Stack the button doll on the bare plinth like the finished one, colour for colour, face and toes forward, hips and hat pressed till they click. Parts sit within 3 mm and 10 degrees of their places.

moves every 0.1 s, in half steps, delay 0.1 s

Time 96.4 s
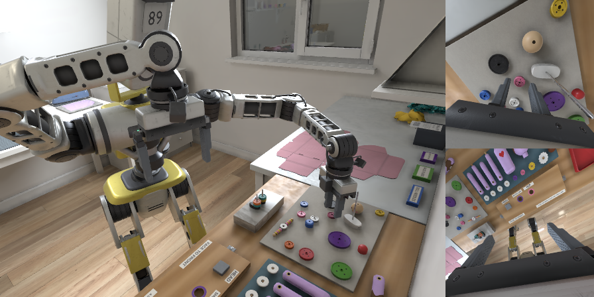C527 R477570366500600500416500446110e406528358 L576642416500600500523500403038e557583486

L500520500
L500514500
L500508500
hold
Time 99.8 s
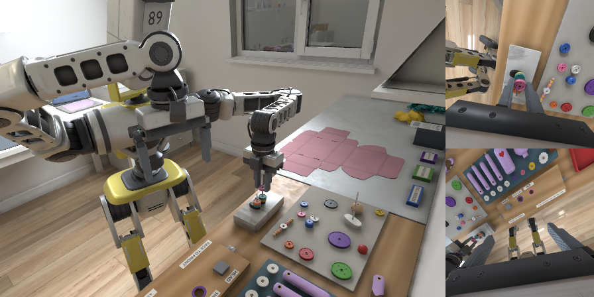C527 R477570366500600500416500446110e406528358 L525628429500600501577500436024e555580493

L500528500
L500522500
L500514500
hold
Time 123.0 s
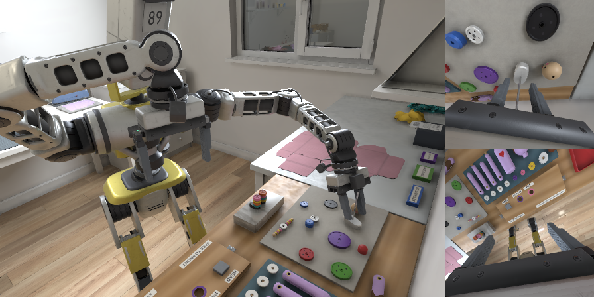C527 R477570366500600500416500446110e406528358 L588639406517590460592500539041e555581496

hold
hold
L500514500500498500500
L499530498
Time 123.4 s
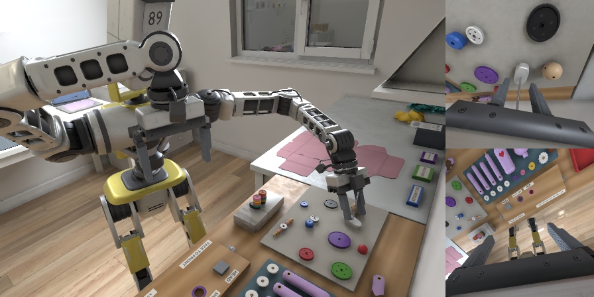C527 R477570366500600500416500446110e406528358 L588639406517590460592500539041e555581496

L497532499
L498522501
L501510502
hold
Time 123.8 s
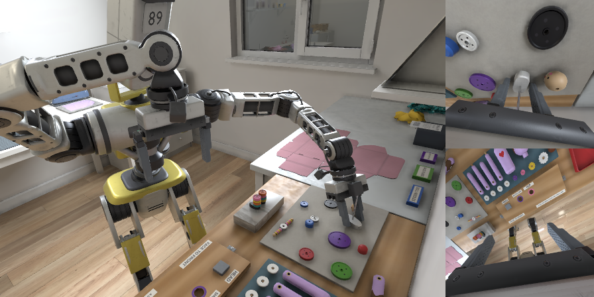C527 R477570366500600500416500446110e406528358 L588645406517590460592500540041e555582495

hold
L500500500500500500460
hold
hold
hold
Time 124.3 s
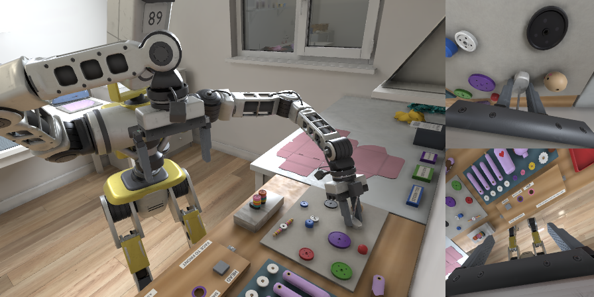C527 R477570366500600500416500446110e406528358 L588645406517590460592500540027e555583495

L498498501
L490482502500504500500
L476466505500510500500
L450458514500522500500
L427460521500532500500
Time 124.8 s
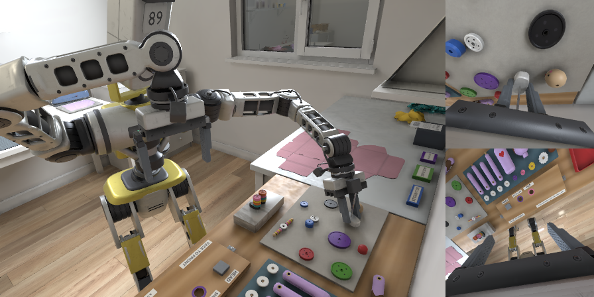C527 R477570366500600500416500446110e406528358 L584640407515590459594500535027e554580499

L419466524500536500500
L421472523501538502500
L425476522501540502500
L428478520500540500500
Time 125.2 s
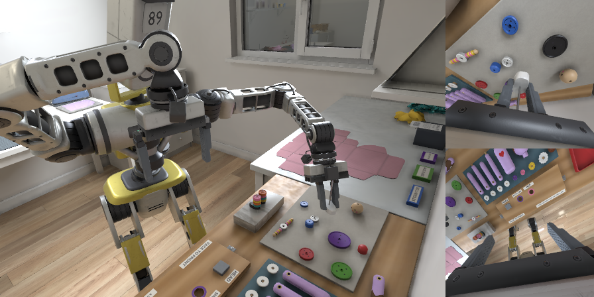C527 R477570366500600500416500446110e406528358 L569634411506590457599500512027e551577505

L430478519500538500500
L430480519501538502500
L430482519501540502500
L430482519500540500500
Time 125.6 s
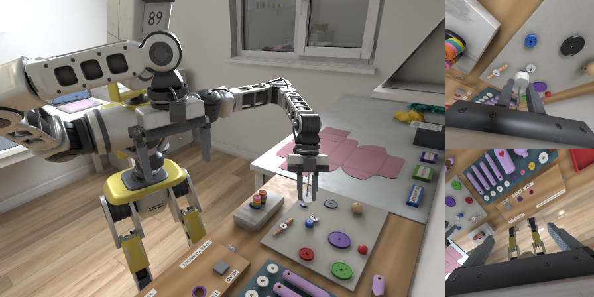C527 R477570366500600500416500446110e406528358 L553629416493590457598500483027e549574511

L427482521500538500500
L423484522501538502500
L417486525501538502500
L416486523500536500500
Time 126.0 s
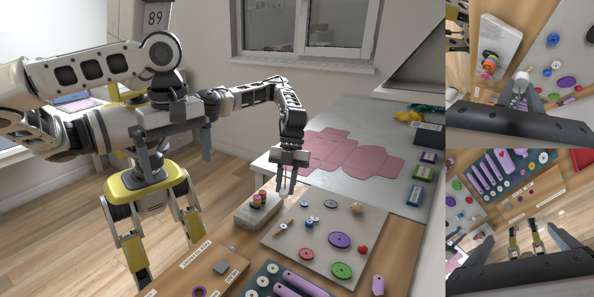C527 R477570366500600500416500446110e406528358 L535625421479590462587500452027e547572514

L430490519500526500500
L451496513501516502500
L475500508501508502500
hold
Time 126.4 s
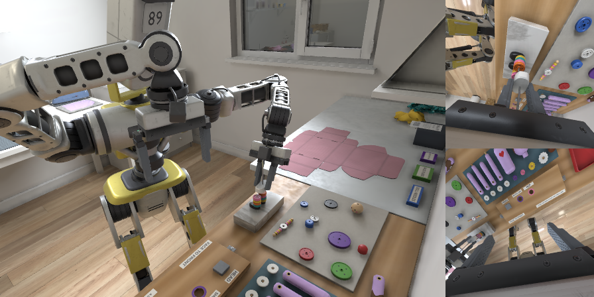C527 R477570366500600500416500446110e406528358 L522623424473590466578500437027e547572514

hold
L500500500
hold
L500508500
L500516500500502500500
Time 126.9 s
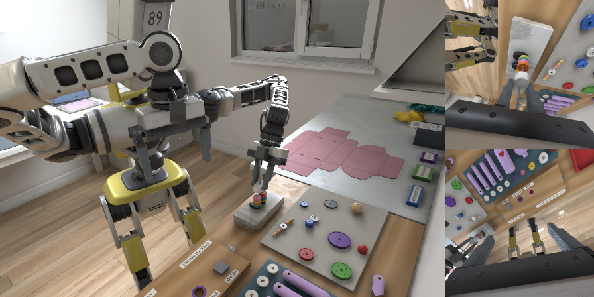C527 R477570366500600500416500446110e406528358 L521623425472590466577500437027e547572514

L500518500
L500514500
L500512500
L500512500
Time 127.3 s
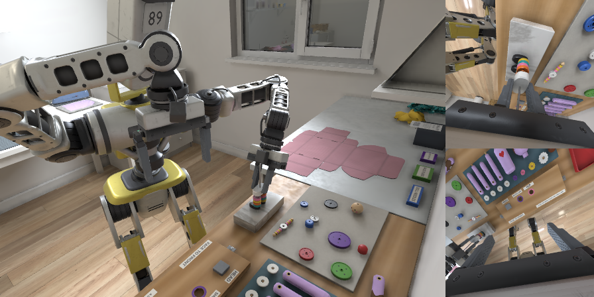C527 R477570366500600500416500446110e406528358 L521627425472590467577500436027e547573514

L500514500
L500514500
L500516500
L500520500
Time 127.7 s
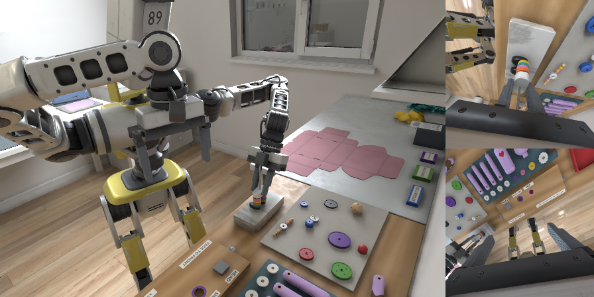C527 R476570367500600500416500446110e406528358 L521628424472590466577500436027e547572514

L500522500
hold
hold
L500508500
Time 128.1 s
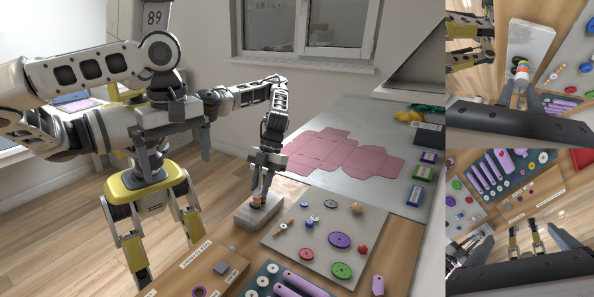C527 R476570367500600500416500446110e406528358 L521628425472590466577500436027e547572514

L500498500
L500496500
hold
hold
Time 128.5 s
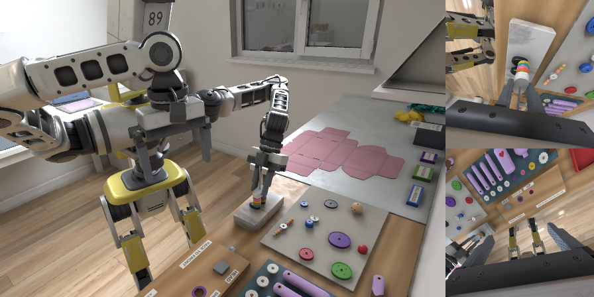C527 R477570366500600500416500446110e406528358 L521628425472590466577500436027e547573514

hold
L500496500500500500510
L500496500500500500509
hold
hold
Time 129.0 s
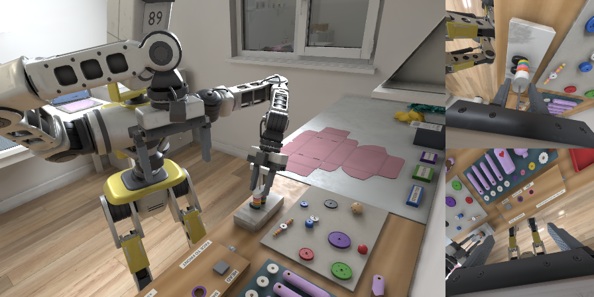C527 R477570366500600500416500446110e406528358 L521628425472590466577500436036e547572514

L500498500
L501482502
L509466505
L537472522
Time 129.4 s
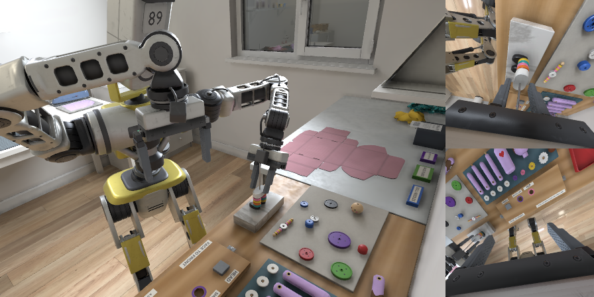C527 R477570366500600500416500446110e406528358 L522624425472590466577500436036e546572515

L569492533500502500535
L586512511500510500500
L590528477500518500500
L583536449500524500500
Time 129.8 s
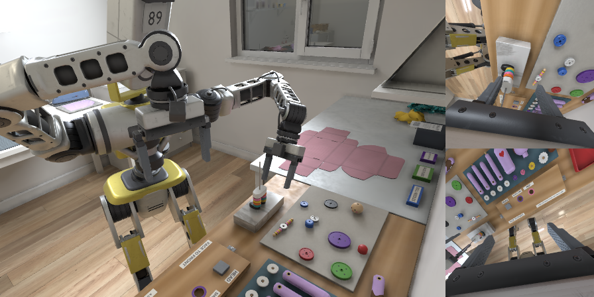C527 R477570367500600500416500446110e406528358 L536624428471590467574500432071e544570519

L571538435500526500500
L563538427500528500500e542542401
L561538422502530499500
L560536418501530497500
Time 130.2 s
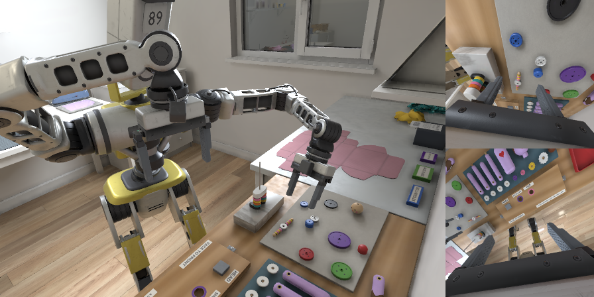C527 R477570366500600500416500446110e406528358 L552632414464590474559501419071e553579501

L558536419499528498500
L557532423499526498500
L555526428499522498500
L544516443501514497500
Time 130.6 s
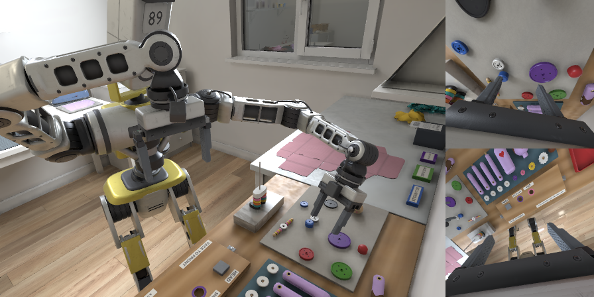C527 R477570366500600500416500446110e406528358 L565639398459589482541500409071e557586476

L533508463501508497500
L519504482
L506502493499502498500
hold
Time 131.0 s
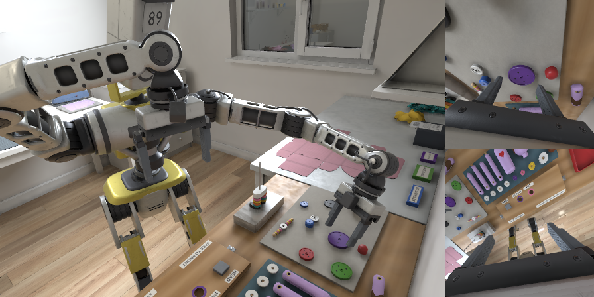C527 R477570366500600500416500446110e406528358 L571641391459590485535500406071e555587460

hold
L500510500
L500520500
L500522500
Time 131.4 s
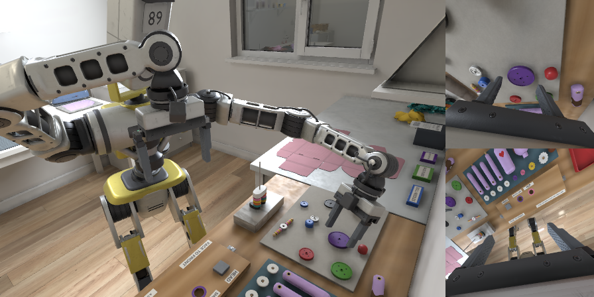C527 R477570366500600500416500446110e406528358 L571642391459590485535500406071e555588460

L500516500
hold
L500502500
L500500500500500500460
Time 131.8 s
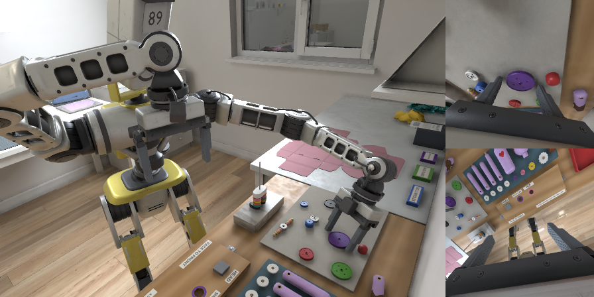C527 R477570366500600500416500446110e406528358 L571645391459590485535500406071e555589460

L500500500500500500460
L500500500500500500460
L500500500500500500490
L500498500500500500490
L500482500500500500490
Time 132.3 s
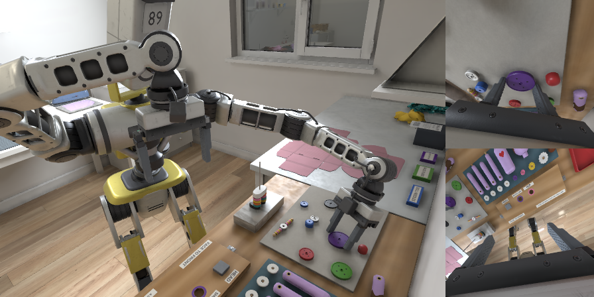C527 R477570366500600500416500446110e406528358 L571645391459590485535500406056e555589460

L498460501
L487438510
L473424518
L460420529
